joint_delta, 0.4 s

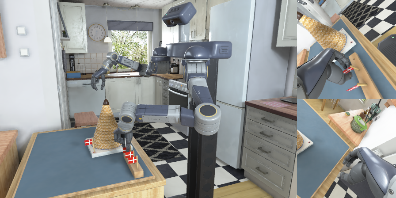R joints 86 80 -69 102 84 -75 1, 458 -386 290, 1 0 -100, 98 20 1, 23, tips 15 28 124, 24 66 125, 6 65 125, -10 40 66, -22 39 60. L joints 64 62 -93 94 95 -72 -66, 413 178 95, 0 0 -100, 1 100 0, 17, tips 15 -31 124, 24 -63 126, 6 -63 125, -10 -40 66, -21 -39 60. Torso joints 639. Base. Camera 634 1098 547, -33 -92 -22, -94 34 -1

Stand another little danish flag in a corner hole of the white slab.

R500500500500500500500499t500500500m500500500r500500499l500500500 L500500500501500500500489t500495500i500507500m500504500l500500500 B500500500
